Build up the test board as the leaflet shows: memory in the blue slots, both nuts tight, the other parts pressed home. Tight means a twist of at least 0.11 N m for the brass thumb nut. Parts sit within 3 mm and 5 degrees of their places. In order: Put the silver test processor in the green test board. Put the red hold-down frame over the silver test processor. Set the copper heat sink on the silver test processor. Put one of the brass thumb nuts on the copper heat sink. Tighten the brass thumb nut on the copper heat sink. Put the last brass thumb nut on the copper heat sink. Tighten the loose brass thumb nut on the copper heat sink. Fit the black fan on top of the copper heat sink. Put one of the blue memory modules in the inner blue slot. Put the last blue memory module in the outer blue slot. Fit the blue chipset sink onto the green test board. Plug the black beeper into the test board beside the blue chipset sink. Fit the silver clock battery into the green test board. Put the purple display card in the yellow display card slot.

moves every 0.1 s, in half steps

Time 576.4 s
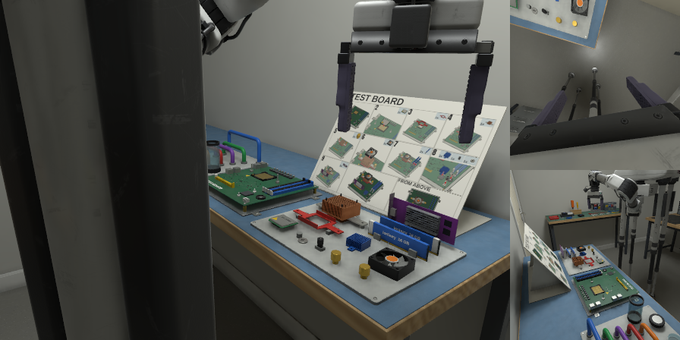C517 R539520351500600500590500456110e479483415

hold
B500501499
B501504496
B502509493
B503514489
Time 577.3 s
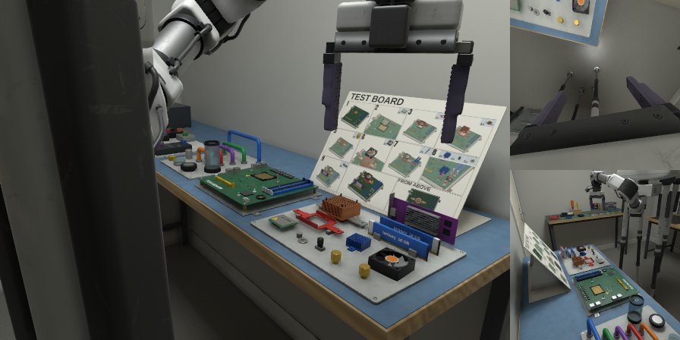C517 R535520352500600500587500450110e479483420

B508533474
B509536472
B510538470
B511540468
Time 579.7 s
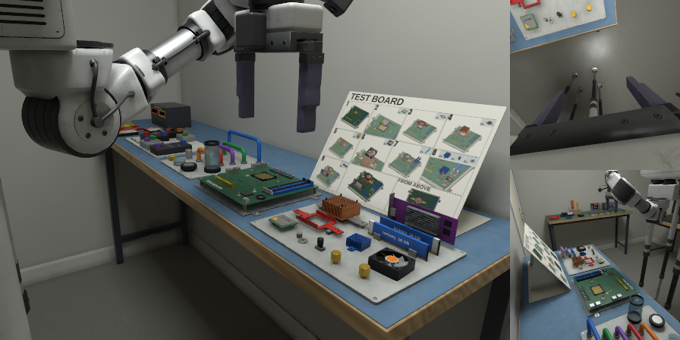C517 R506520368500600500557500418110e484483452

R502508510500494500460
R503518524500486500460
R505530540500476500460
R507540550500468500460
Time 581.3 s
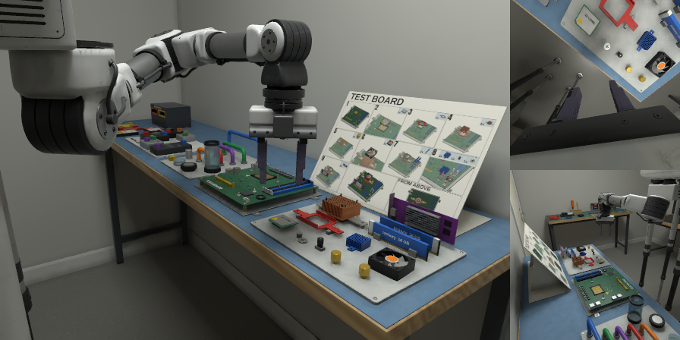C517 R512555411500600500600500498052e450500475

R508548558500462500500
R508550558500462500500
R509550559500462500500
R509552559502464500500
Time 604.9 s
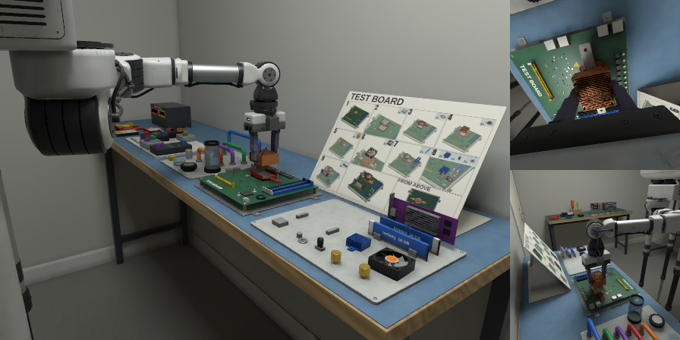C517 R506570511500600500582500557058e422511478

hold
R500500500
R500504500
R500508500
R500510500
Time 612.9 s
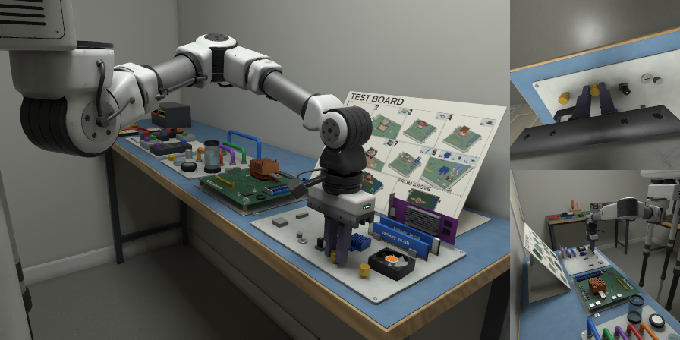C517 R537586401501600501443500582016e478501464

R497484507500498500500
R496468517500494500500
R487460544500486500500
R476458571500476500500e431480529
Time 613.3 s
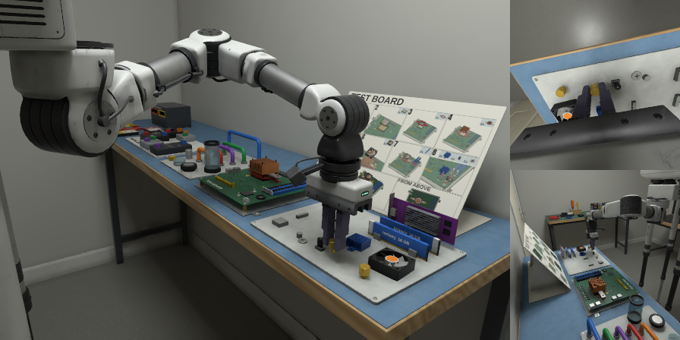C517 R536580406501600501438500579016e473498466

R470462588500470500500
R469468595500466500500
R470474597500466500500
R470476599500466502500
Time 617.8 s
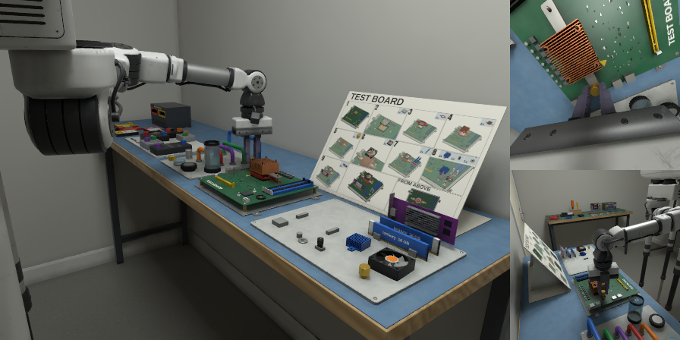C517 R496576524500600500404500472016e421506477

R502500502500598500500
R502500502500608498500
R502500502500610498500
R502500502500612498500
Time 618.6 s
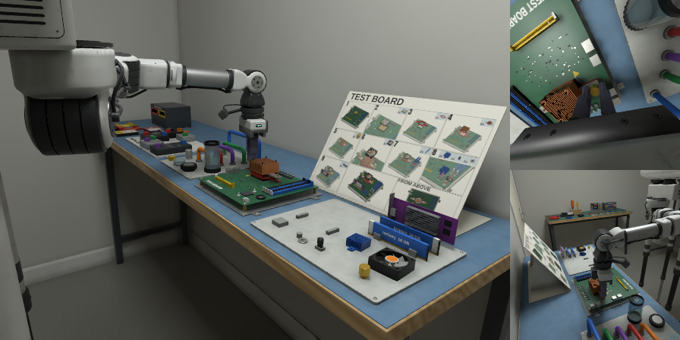C517 R496576524500600500475500597016e420511478

R502500502500612498500
R502500502500612498500
R502500502500610498500
R502500502500610500500
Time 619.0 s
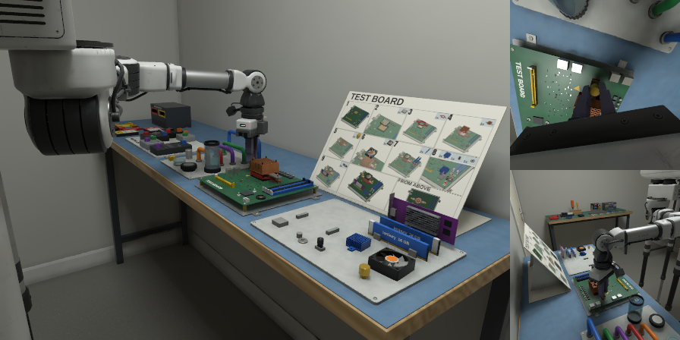C517 R496576524500600500554500584016e420513478

R502498502500612500500
R502498502500612498500
R502498502500610498500
R502498502500610500500
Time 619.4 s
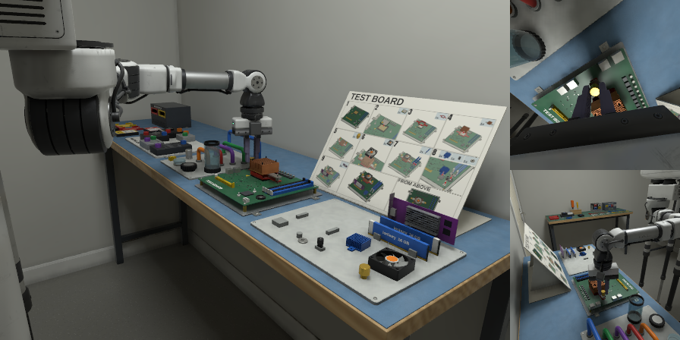C517 R496576524500600500598500519016e419514478

R502498502502612500500
R502498502500612498500
R502498502500608500500
R502498502502588500500
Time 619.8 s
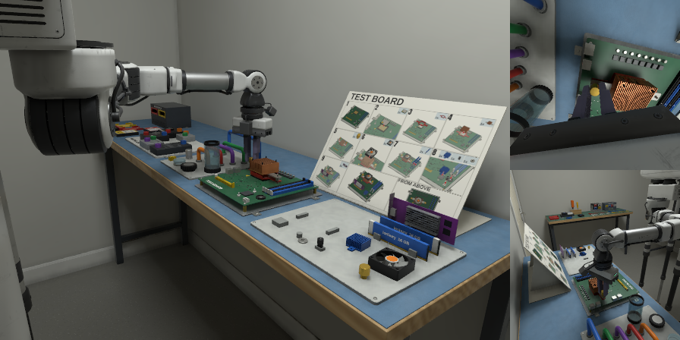C517 R496576524500600500587500450016e419515479

R502498502502564498500
R502498502502534498500
R502498502502512500500
hold
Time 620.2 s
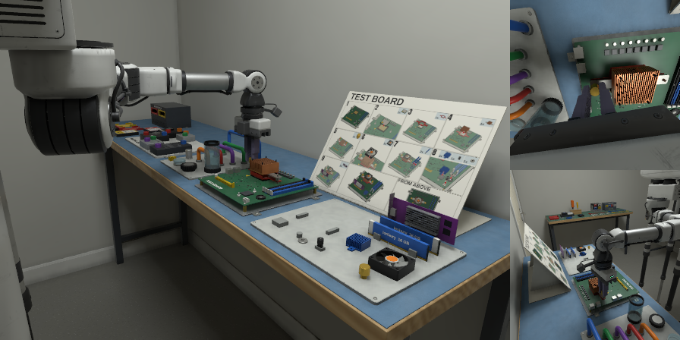C517 R496576524500600500568500427016e419516479

hold
R500500500500500500500
hold
hold
hold
R500500500500500500510
R500500500500500500509
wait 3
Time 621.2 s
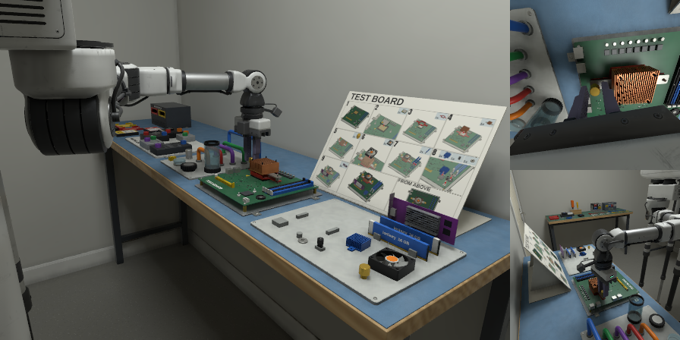C517 R496576524500600500568500427025e419516479

hold
R500500500500492500500
R502500502500470500500
R502498502500444500500
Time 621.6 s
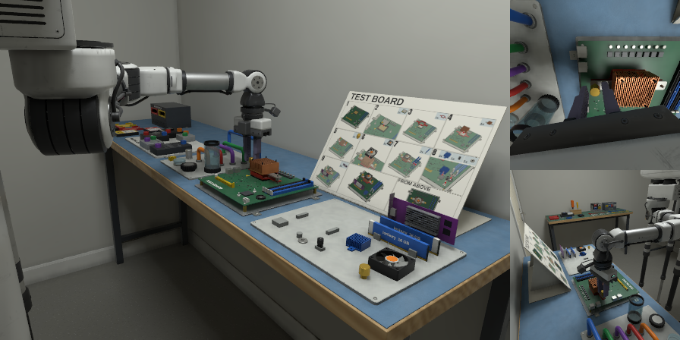C517 R497576524500600500578500438025e419516479

R500498500500418500500
R500500500500400500500
R500500500500392500500
R500500500500390500500
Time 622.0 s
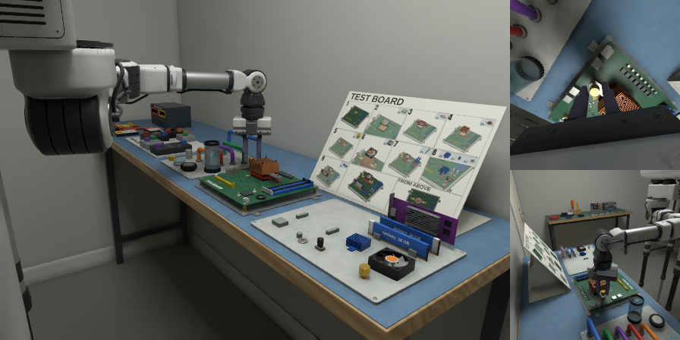C517 R497576525500600500600500507025e420514479

R500500498500390500500
R500500500500390500500
R500500500500390500500
R500500500500392500500
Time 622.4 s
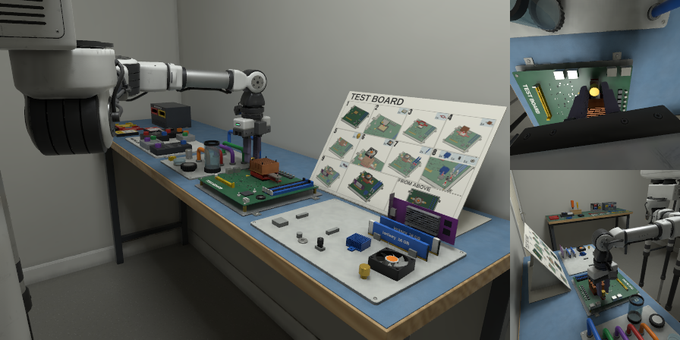C517 R497576524500600500563500577025e420513478

R500500500500392500500
R500500500500390500500
R500500500500390500500
R500500500500390500500
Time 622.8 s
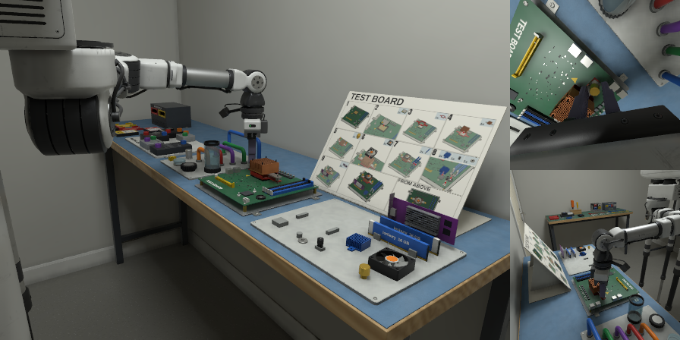C517 R497576524500600500488500599025e420511478

R500500500500390500500
R500500500500392500500
R500500500500392500500e500498500
R500500500500390500500
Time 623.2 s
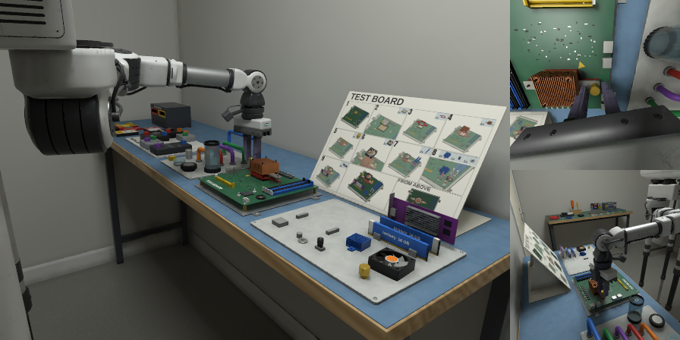C517 R497576524500600500420500559025e420509478

R500500500500390500500
R500500500500390500500
R500500500500390500500
R500500500500392500500
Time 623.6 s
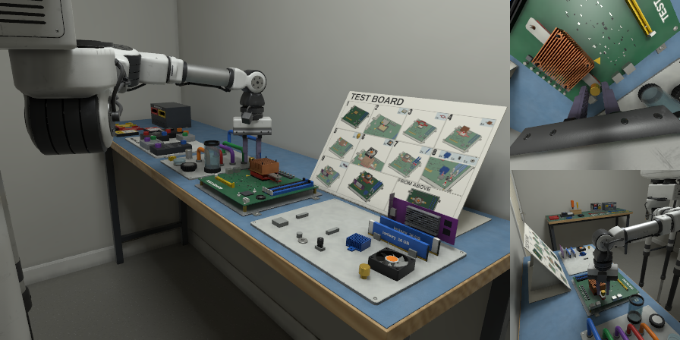C517 R497576524500600500402500482025e421507478

R500500500500392500500
R500500500500390500500
R500500500500390500500
R500500500500390500500
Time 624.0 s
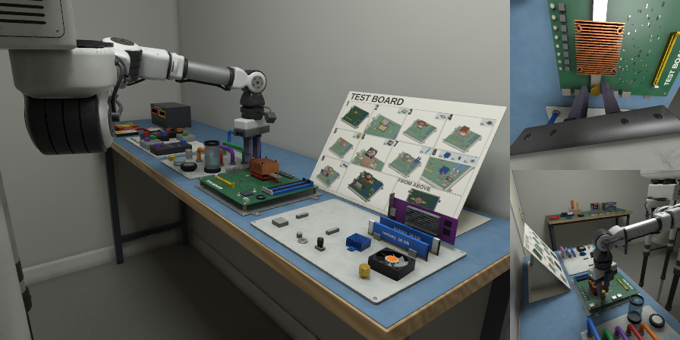C517 R497576524500600500445501416025e421503477

R498500500500390500500
R500500500498400500500
R500500500498420500500
R500498500500446500500
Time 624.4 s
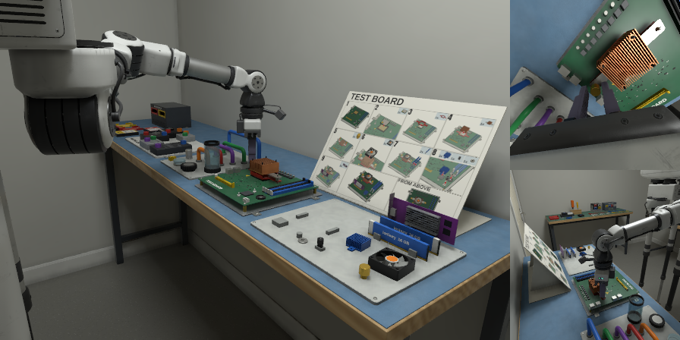C517 R497576524500600500509500400025e423500476

R500500500500474500500
hold
hold
R500500500500500500475
hold
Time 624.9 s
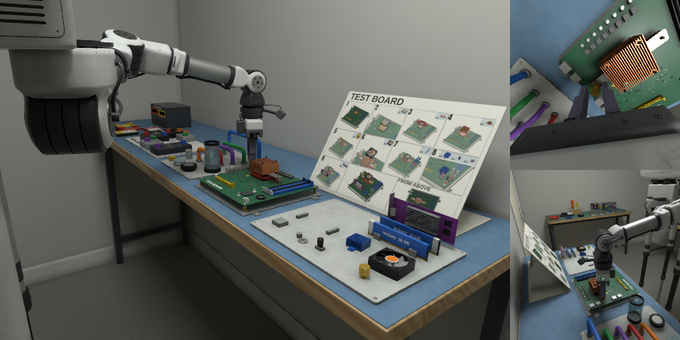C517 R497576524500600500516500401025e423499476

hold
hold
hold
hold
R500500500500502500500
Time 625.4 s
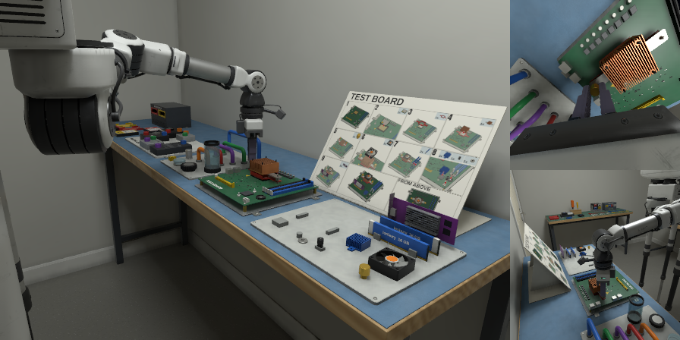C517 R497576524500600500516500401016e423499476

R500500500500518500500
R500500500502542500500
R500500500502570500500
R500500502500594500500
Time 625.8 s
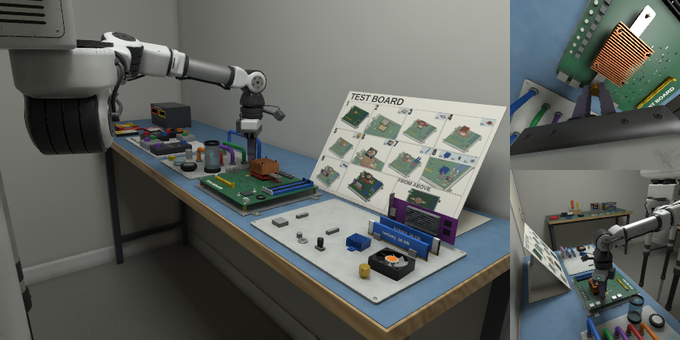C517 R497576524500600500477500403016e422501477

R500500502500606500500
R500500502500610500500
R500500502500610500500
R500500502502610500500
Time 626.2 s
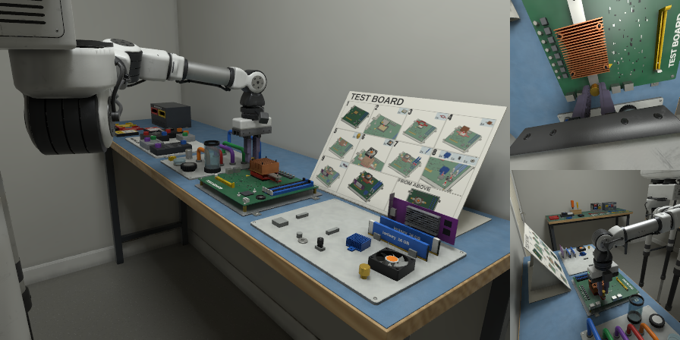C517 R497576524500600500414500450016e421504477

R500500502502608500500
R500500502500608500500
R500500502500610498500
R500500502500610498500
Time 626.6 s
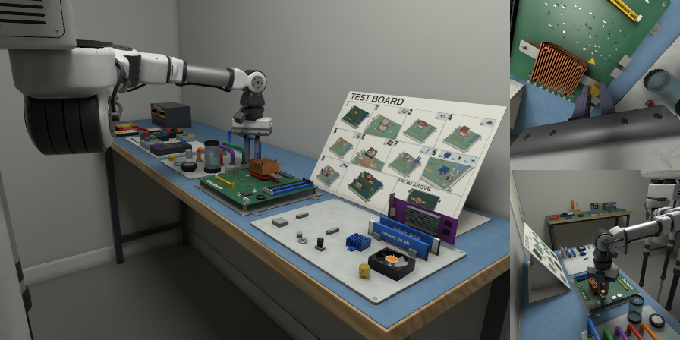C517 R496576524500600500404500528016e421507478

R502500502500610500500
R502500502502610498500
R502498502502610498500
R502498502500608500500
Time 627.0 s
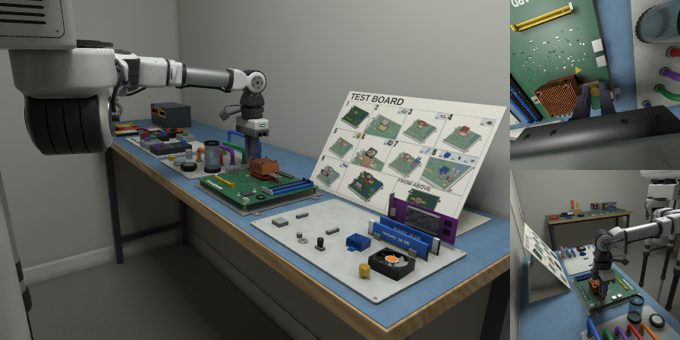C517 R496576524500600500455500589016e420509478

R502498502500608500500
R502498502500610498500
R502498502500610498500
R502498502500610498500
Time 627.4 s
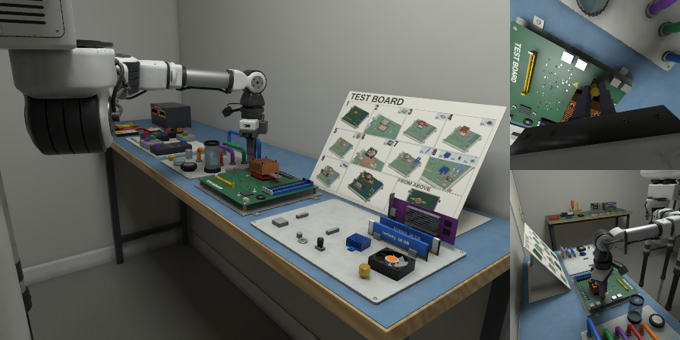C517 R496576524500600500533500594016e420511478

R502498502500610498500
R502498502500610498500
R502498502500610498500
R502498500500610500500
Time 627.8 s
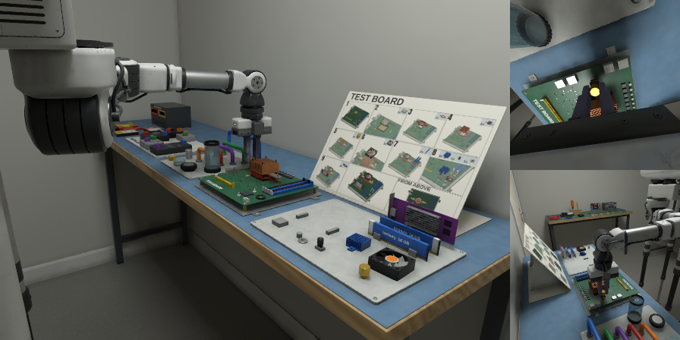C517 R496576524500600500591500540016e419513478

R502498500502608500500
R502498500502608500500
R502498500500610500500
R502498500500610500500
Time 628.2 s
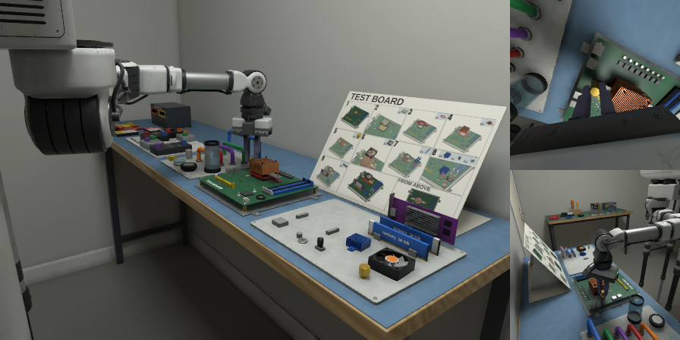C517 R496576524500600500596500471016e419515479

R502498500500592498500
R502498500500568498500
R502498500500540500500
hold
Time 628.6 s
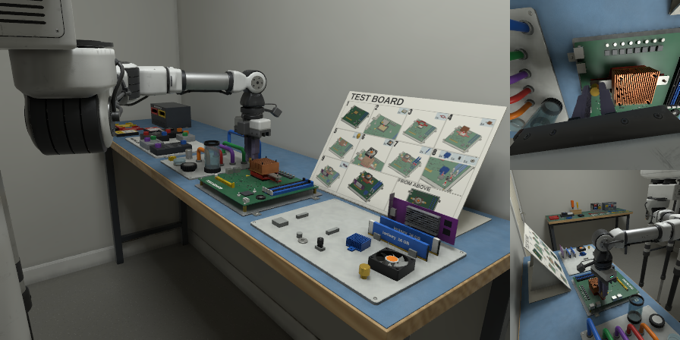C517 R496576524500600500568500427016e419515479

hold
R502498500500500500510
R502498500500500500509
hold
hold
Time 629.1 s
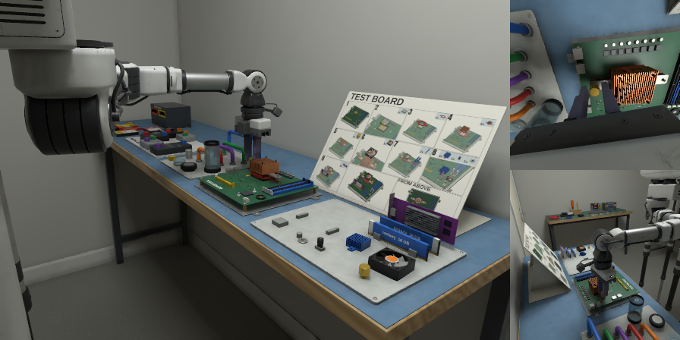C517 R497576524500600500567500426025e419515479

R500500500500496500500
R498500500500480500500
R498500500500458500500
R500500500500430500500
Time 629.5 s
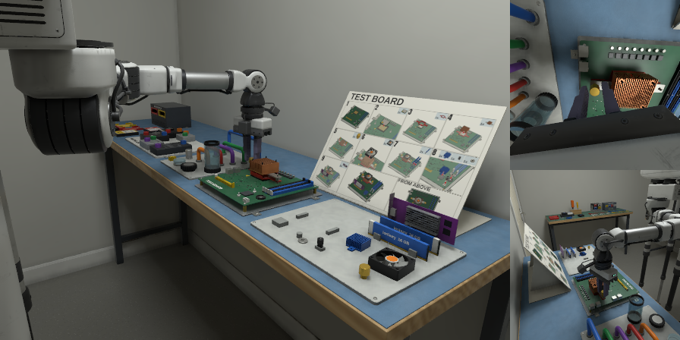C517 R497576524500600500582500443025e419515479

R500502500500406500500
R500500500500394500500
R500500500500392500500
R500500500500390500500
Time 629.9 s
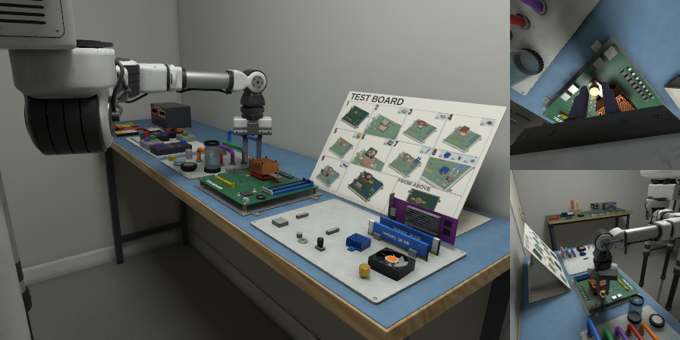C517 R497576524500600500600500506025e420514478

R500500500500390498500e498504500
R500500500500390498500
R500500500500390500500
R500500500500392500500
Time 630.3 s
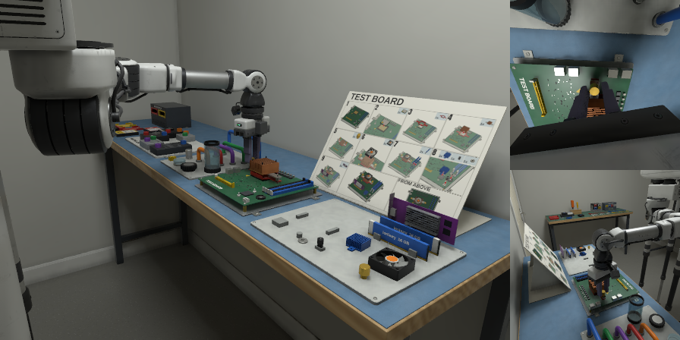C517 R497576524500600501555500583025e419513478

R500500500500392500500
R498500500498390500500
R500500500498390500500
R500500500500390500500
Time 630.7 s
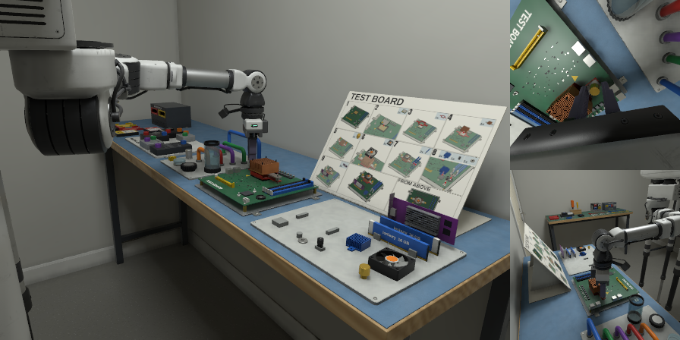C517 R497576524500600500478500597025e420512478

R500500500500390500500
R500500500500392500500
R500500500500392500500
R500500500500390500500
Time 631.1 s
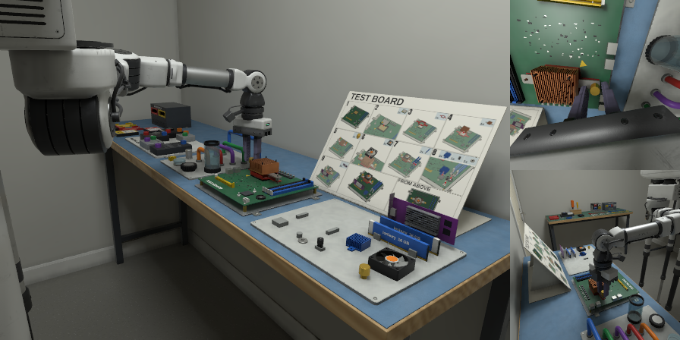C517 R497576524500600500414500551025e420509478

R500500500500390500500
R500498500500390500500
R500500500500390500500
R500500500500392500500
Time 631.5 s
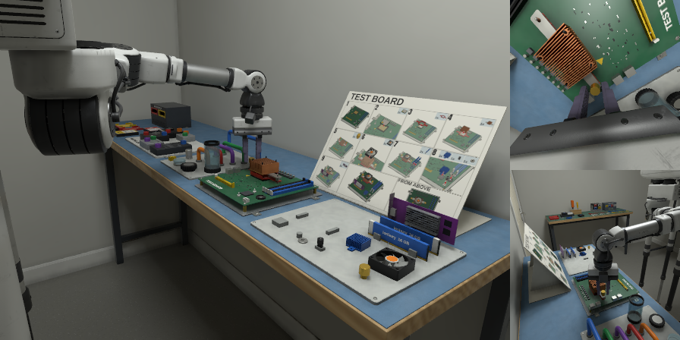C517 R497576524500600500404500472025e421506478

R500500500500392500500
R500500500500390500500
R500500500500390500500
R500500500498390500500
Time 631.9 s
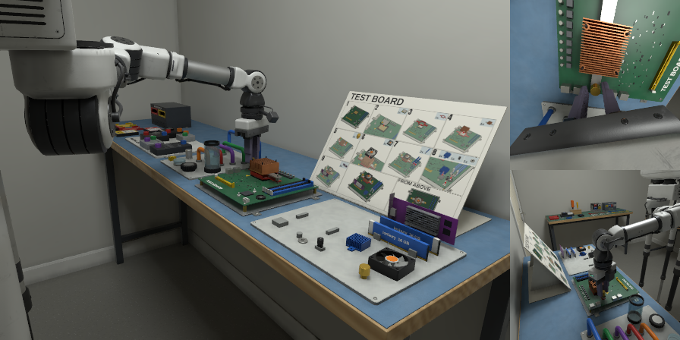C517 R497576524500600501454501411025e421503477

R500500500498392500500
R500500500500410500500
R500500500500432500500e500494498
R500500500500460500500
